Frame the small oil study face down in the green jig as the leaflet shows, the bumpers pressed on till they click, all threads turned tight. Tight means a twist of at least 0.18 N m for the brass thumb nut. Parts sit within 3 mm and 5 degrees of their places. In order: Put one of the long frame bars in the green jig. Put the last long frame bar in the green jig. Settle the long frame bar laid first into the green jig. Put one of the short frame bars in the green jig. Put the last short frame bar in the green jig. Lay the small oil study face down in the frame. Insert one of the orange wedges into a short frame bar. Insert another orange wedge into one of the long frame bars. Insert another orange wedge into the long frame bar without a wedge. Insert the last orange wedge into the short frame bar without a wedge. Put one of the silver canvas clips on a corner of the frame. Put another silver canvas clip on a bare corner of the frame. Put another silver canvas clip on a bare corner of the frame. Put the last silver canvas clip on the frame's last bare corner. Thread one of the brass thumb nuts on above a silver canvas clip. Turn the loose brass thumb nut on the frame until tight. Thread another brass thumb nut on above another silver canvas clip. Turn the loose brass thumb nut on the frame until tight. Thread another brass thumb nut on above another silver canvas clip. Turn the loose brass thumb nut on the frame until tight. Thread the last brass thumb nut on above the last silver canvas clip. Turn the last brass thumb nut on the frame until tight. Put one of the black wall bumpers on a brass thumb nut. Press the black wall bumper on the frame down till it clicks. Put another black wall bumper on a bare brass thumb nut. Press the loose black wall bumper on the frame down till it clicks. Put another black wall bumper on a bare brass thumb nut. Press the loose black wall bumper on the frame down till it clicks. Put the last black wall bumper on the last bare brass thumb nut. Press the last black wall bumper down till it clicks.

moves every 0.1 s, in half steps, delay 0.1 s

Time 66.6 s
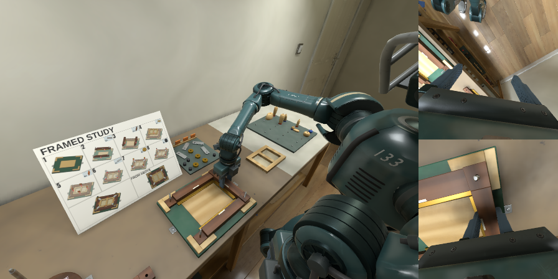C535 R528650385504600501575496566033e565572444 L533596271500600499489499401110e583528217

R502508499497500503500
R502506499497500505500
R500504500
hold
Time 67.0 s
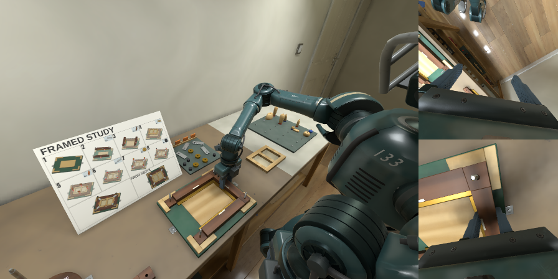C535 R528652385501600499575500566033e566572445 L533596271500600499489499401110e583528217

R500502500
R500502500500500500500
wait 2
R500502500500500500511
hold
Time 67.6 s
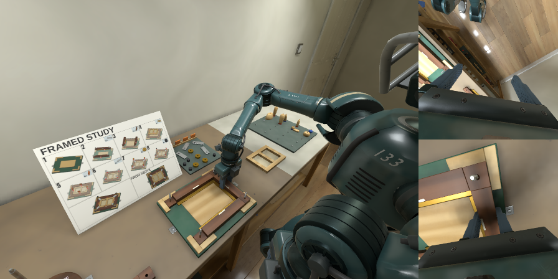C535 R528652385500600498575501566033e567573445 L533596271500600499489499401110e583528217

hold
hold
hold
hold
R500490500
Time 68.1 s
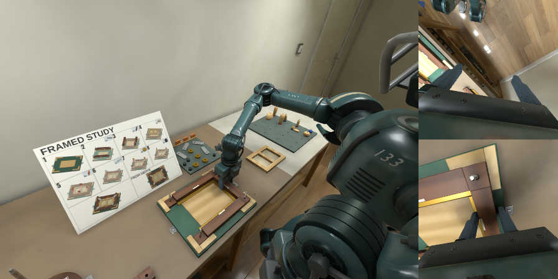C535 R528652385500600498575501566044e567573445 L533596271500600499489499401110e583528217

R500476500
R500454500
R500442500
R497442500
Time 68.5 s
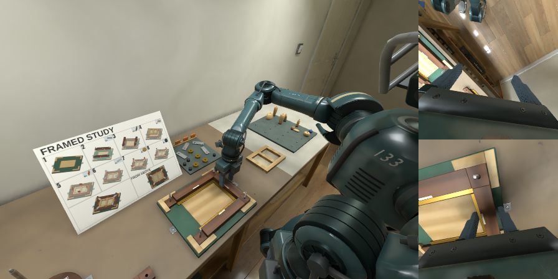C535 R528644385500600498575501566044e568569446 L533596271500600499489499401110e583528217

R500454500
R500474500
R500490500
hold
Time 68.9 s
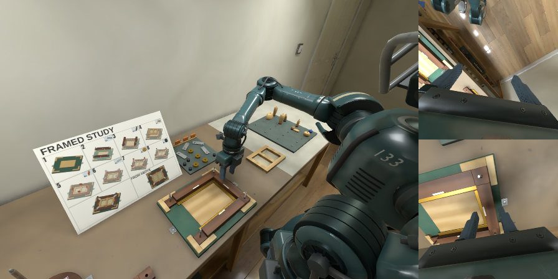C535 R528637385500600498575501566044e568566447 L533596271500600499489499401110e583528217

hold
B501501501
B505505507
B513513517
B522521528
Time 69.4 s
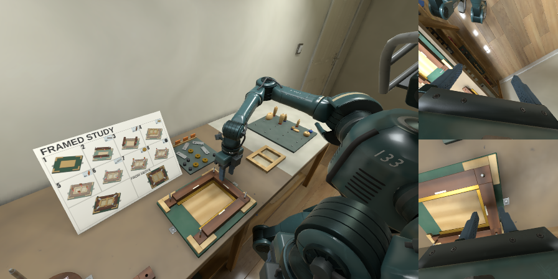C535 R526637383500600498574501567044e567566446 L533596269500600499490499401110e583528216

B528528536
B530531539
B527528536
B522522529
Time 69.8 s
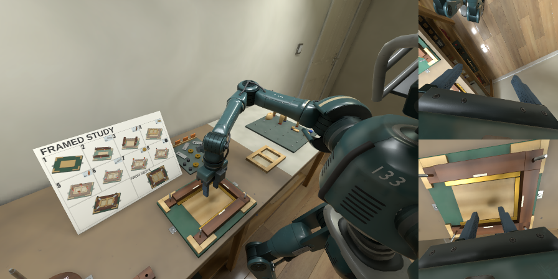C535 R507637358501600499566501575044e539566426 L526596247500600499501499400110e583528199

B513514518
B507507509
B510507512
B522514525
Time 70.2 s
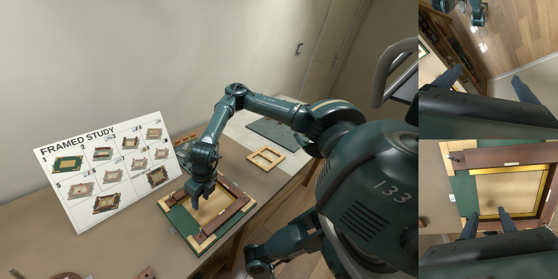C535 R501637350500600498562501578044e530566417 L526596239500600499506499400110e584528193

B533524538
B539529544
B537528542
B529521533
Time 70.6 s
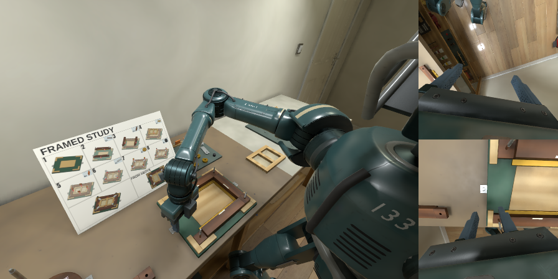C535 R486637328501600499554501584044e512566402 L521596220500600499516499401110e584528184

B516511518
hold
hold
hold
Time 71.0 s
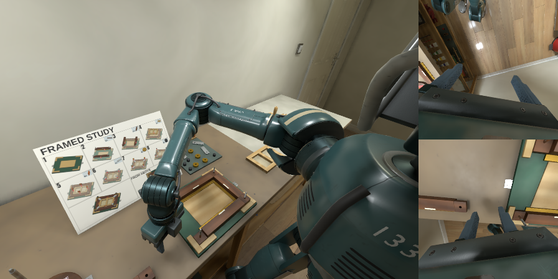C535 R480637318501600499550501587044e498566389 L520596212500600499521499402110e585528176

hold
hold
hold
R499500498500498500500
R486502486500484500500
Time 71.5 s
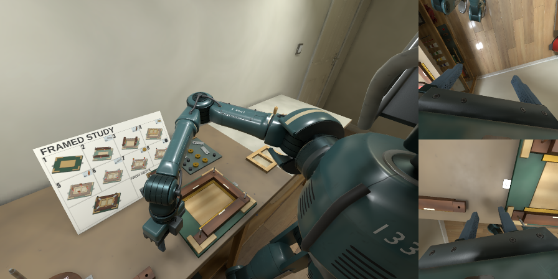C535 R480637318501600499550501587044e498566390 L520596212500600499520499402110e585528176

R469502469500468500505
R451504450500446500500
R437504436501432502507
R428504425501420502500
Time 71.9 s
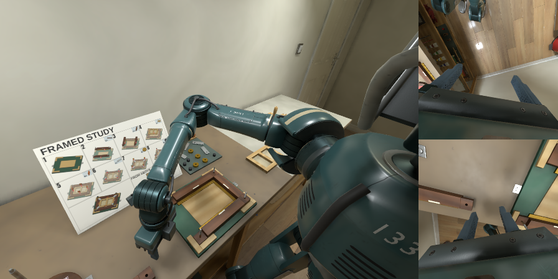C535 R474638312501600499530501595049e496567383 L520596212500600499520499402110e585528176

R426504423501418502500
R428504425498420501500
R433504431498426501500
R443506443500438503500
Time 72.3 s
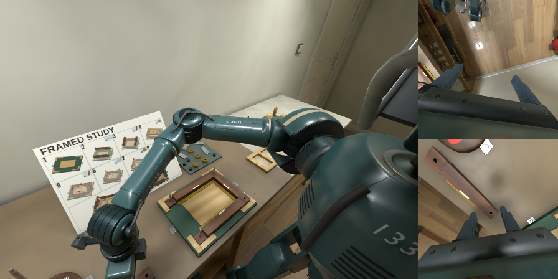C535 R457639295501600499467501594052e490571358 L520596212500600499520499402110e585528176

R455510454501450502500
R466512465501464502500
R475512476500474503500
R484512487498484501500
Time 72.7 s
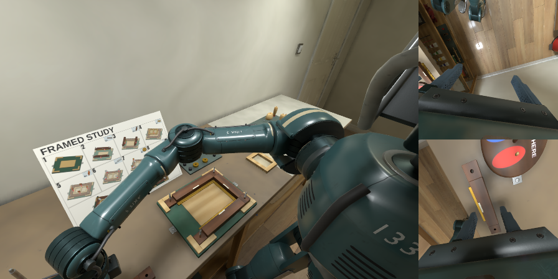C535 R450641286501600500440500580052e491573348 L520596212500600499520499402110e585528176

R491512492498492501500
R496510495
R499506498500498500500
hold
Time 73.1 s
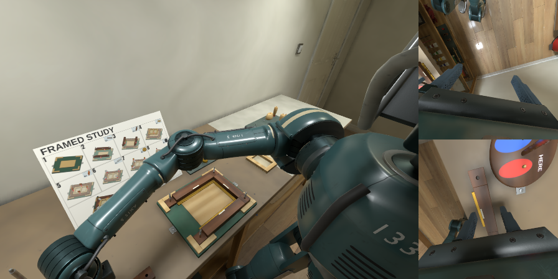C535 R447643284500600500434500575052e491575344 L520596212500600499520499402110e585528176

hold
hold
R500500500
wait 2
R503512497
R506526495
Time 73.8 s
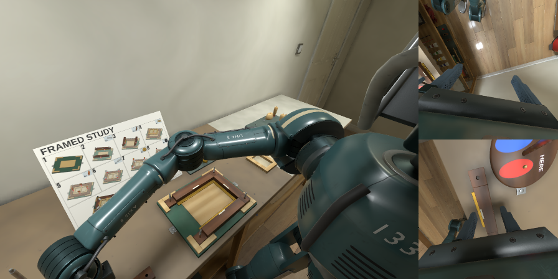C535 R448644284500600500434500575052e491575344 L520596212500600499520499402110e585528176

R509542495
R506550498
R502542499
R500528500
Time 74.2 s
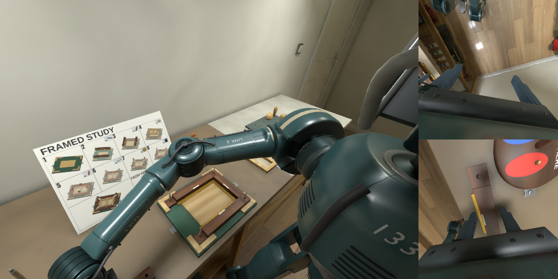C535 R449652284501600500434501575052e492579343 L520596212500600499520499402110e585528176

R500512500
hold
R500500500
R500500500501502502469
hold
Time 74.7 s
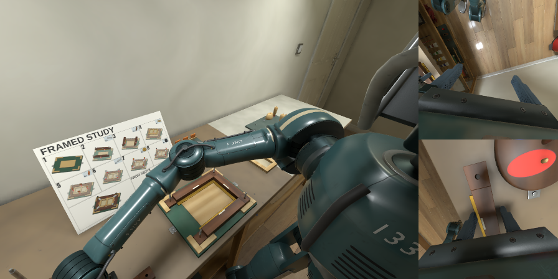C535 R449655284500600500434500575052e492581342 L520596212500600499520499402110e585528176

R502500499500500500500
hold
R500500500
hold
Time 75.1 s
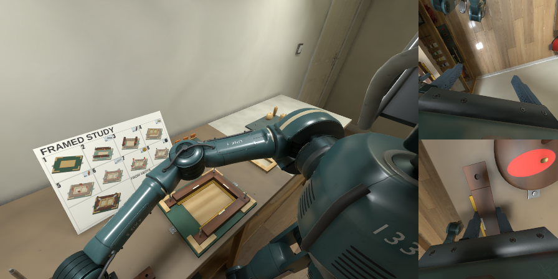C535 R449655283500600500434500575034e492581342 L520596212500600499520499402110e585528176

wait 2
R501488502500498500500
R504476507500494500500
R515464521500484500500
R529460541500470500500
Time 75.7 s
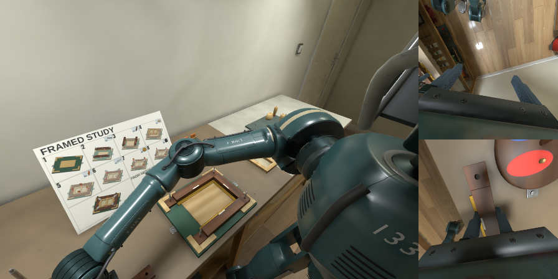C535 R449652284500600500433500574033e492580343 L520596212500600499520499402110e585528176

R544464562498452501500
R556468578501440502500
R563472586501434502500
R565472589501432502500e519466611
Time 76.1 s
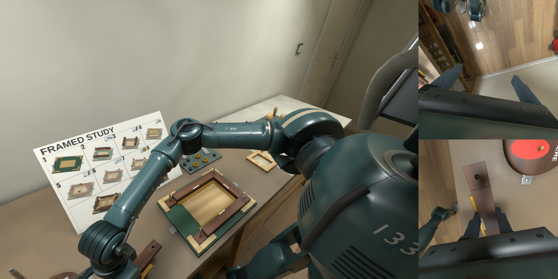C535 R459644298497600500411498545033e491572368 L520596212500600499520499402110e585528176

R565472592501430502500
R567472590503430500500
R565472589503430500500
R564474587504432502500
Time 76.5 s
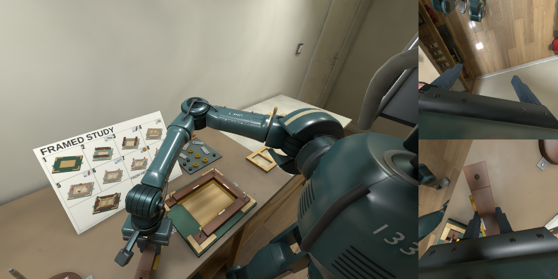C535 R471639314495600499400495502033e496567385 L520596212500600499520499402110e585528176

R560474585504436502500
R556476578504440502500
R546484566503448500500
R539492553503458500500
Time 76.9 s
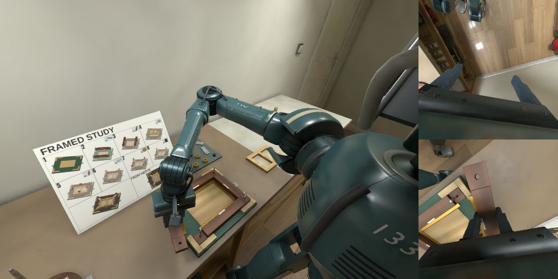C535 R484633333493600498412493453033e510564407 L520596212500600499520499402110e585528176

R527498540503470500500
R520502528503478500500
R513504515501486502500
R508506509500492500500
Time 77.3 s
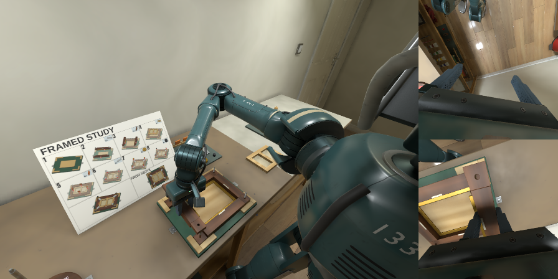C535 R490633341493600499424494435033e516565413 L520596212500600499520499402110e585528176

R504508505
R500508503
hold
hold
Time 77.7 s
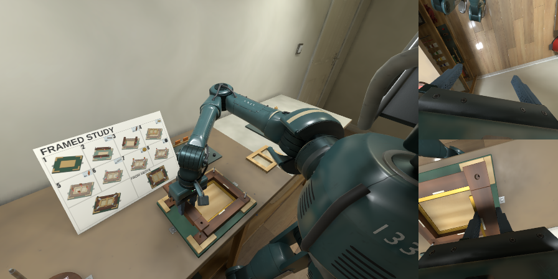C535 R490634342493600498425493434033e517566413 L520596212500600499520499402110e585528176

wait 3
R500504497501500502500
R500510497
R502514499500502503500
R500512500500502503500
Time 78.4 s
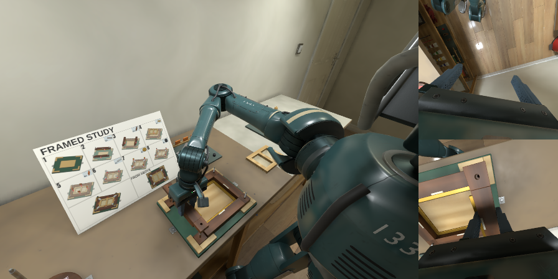C535 R490636342492600499425493434033e517566413 L520596212500600499520499402110e585528176

R500510500
R499508498e495494494
R500508500
R500506500
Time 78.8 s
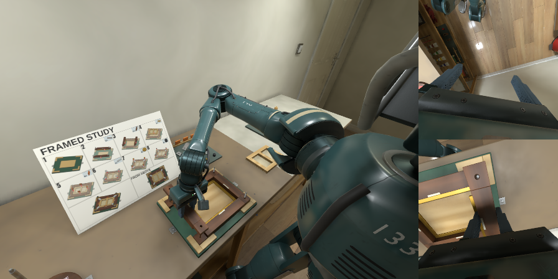C535 R490638342491600499425492434033e516566413 L520596212500600499520499402110e585528176

R500510500
R500512500
R500514500
R500514500
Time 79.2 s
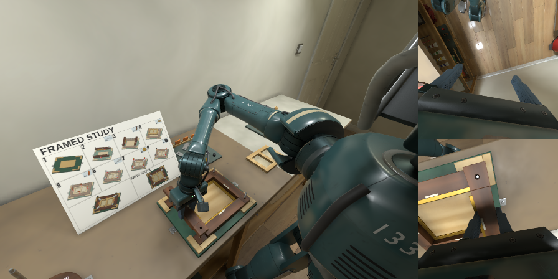C535 R490640342491600499425492435033e516567412 L520596212500600499520499402110e585528176

hold
R502504499
hold
hold
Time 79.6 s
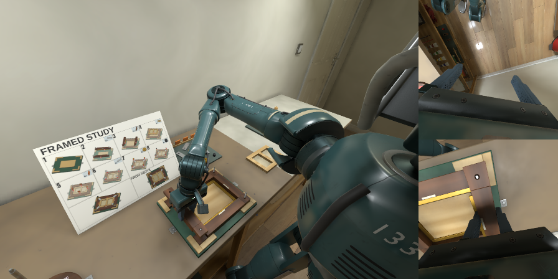C535 R490642342491600499425492435033e515567412 L520596212500600499520499402110e585528176

hold
R501502502
R501506502
R501510502
R503510500
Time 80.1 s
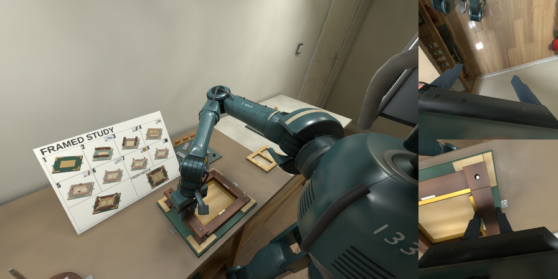C535 R490643342491600499425492434033e515568412 L520596212500600499520499402110e585528176

R503510500
R503512500
R503512500
R503512500499500498500
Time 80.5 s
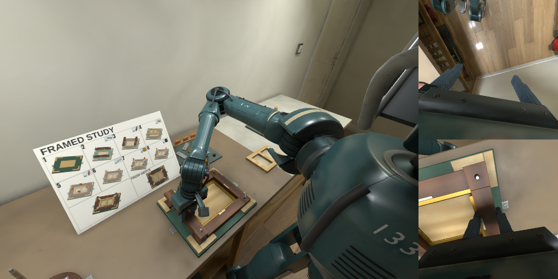C535 R490646342490600499425492434033e515569412 L520596212500600499520499402110e585528176

R502512499
R502512499
R502512499
R502508499497500497500
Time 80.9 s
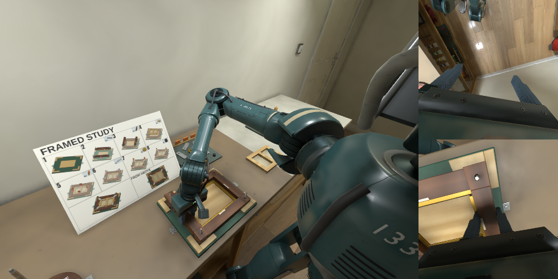C535 R490648342491600499425492434034e515570411 L520596212500600499520499402110e585528176

R502506499498500494500
R503506500498500494500
R503506500499500496500
R501508502500500497500
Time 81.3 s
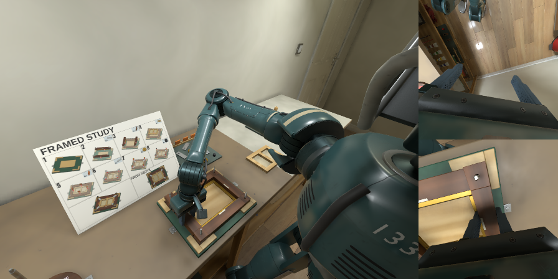C535 R491649342494600497425494434033e515570411 L520596212500600499520499402110e585528176

R500508500503500497500
R500508500503500497500
R500508500502500496500
R498508501503500495500
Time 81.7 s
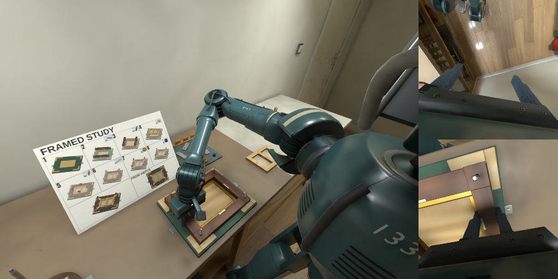C535 R491651342497600498425496434033e514571410 L520596212500600499520499402110e585528176

R498506501
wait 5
R500500500500500500500
hold
hold
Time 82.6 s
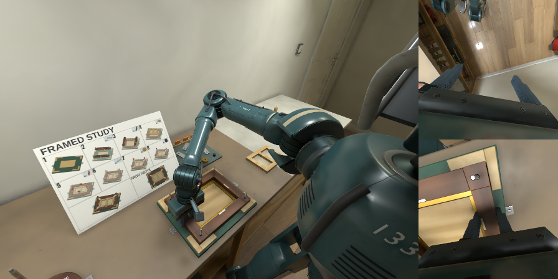C535 R491652342499600499425499434033e513571410 L520596212500600499520499402110e585528176

hold
R500500500500500500511
hold
hold
hold
